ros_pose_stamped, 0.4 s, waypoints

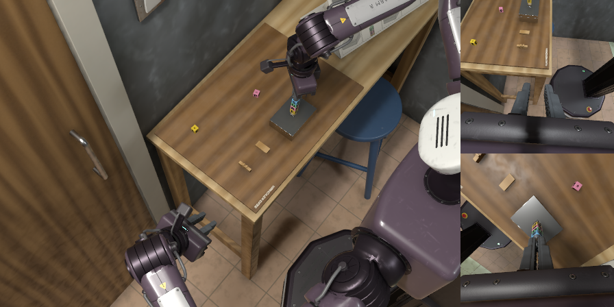R 461 -147 151, 0 0 -100, 79 -61 0, 3. L 412 268 171, 0 -71 -70, -100 1 0, 22. Base. Camera 110 508 1361, 28 -31 -91, -77 -64 -2
right_pose: {position: {x: 0.4606, y: -0.1468, z: 0.1513}, orientation: {x: -0.897, y: -0.442, z: 0.002, w: 0.001}}
right_gripper: {position: 0.0029}
left_pose: {position: {x: 0.4125, y: 0.2683, z: 0.1713}, orientation: {x: 0.650, y: -0.655, z: 0.272, w: 0.272}}
left_gripper: {position: 0.0223}
base: {forward: 0.0000, left: 0.0000, turn_left: 0.000}

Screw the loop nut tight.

right_pose: {position: {x: 0.4605, y: -0.1467, z: 0.1508}, orientation: {x: -1.000, y: -0.029, z: 0.002, w: 0.001}}
right_gripper: {position: 0.0052}
left_pose: {position: {x: 0.4127, y: 0.2682, z: 0.1709}, orientation: {x: 0.651, y: -0.655, z: 0.271, w: 0.271}}
